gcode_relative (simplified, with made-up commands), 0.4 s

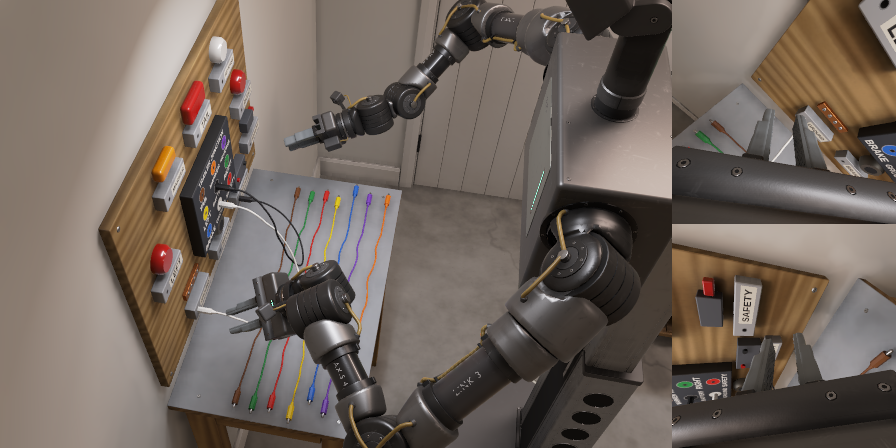R 643 -294 1022, 89 31 -33, -16 -48 -87, 23. L 617 234 1087, 80 10 -59, 41 -82 41, 23. Base. Camera 319 861 2198, 11 -62 -78, -98 -20 1

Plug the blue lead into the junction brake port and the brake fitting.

T1 G91 G1 X-1.5 Y0.1 Z0.8
T2 G91 G1 X-1.6 Y0.1 Z0.7
M100 (base) -87.5 0.0 0.0
